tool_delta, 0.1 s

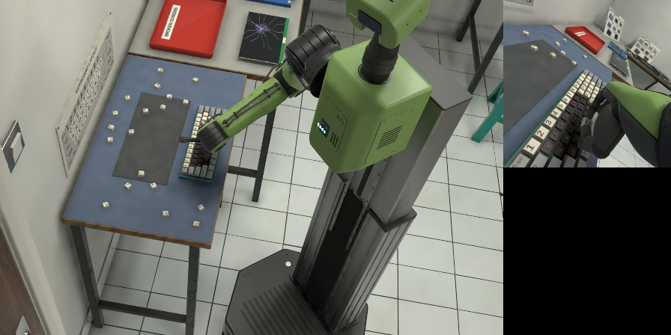R 18 1473 1199, -2 100 2, 11 -2 99, 5, tips 18 32 107, 19 59 108, 6 45 63, -10 43 56. Base. Camera 1517, 8 79 61, 99 -10 0

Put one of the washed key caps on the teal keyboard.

R498501510501501503495t500503498i501493497m500500501r500499501
